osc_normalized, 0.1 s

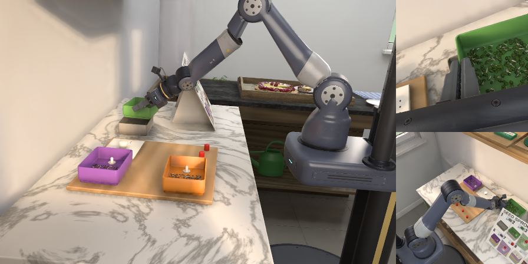R 719 -150 101, 82 -8 -57, -10 -100 0, 3. Base. Camera 441 1132 466, 3 -95 -33, -100 -5 7

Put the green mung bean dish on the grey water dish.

[0.001, 0.003, 0.000, 0.000, 0.000, 0.000, 1.00, 0.000, 0.000, 0.000]
